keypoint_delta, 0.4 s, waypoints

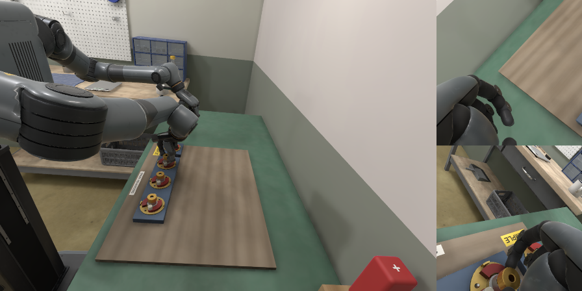R -147 456 659, -1 100 2, -52 -2 86, 10, tips 16 27 108, 25 63 109, 6 45 63, -14 43 56. L -96 403 896, 0 100 0, -97 0 25, 5, tips 17 -31 107, 25 -62 109, 6 -43 74, -13 -40 67. Base. Camera 512, 5 51 86, 100 -10 0

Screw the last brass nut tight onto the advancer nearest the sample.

R500501498488499508517499496t502505498i500493497m500500500r500500500 L500500501496501501505501499t500500500i500500500m500500500r500500500 B500500500
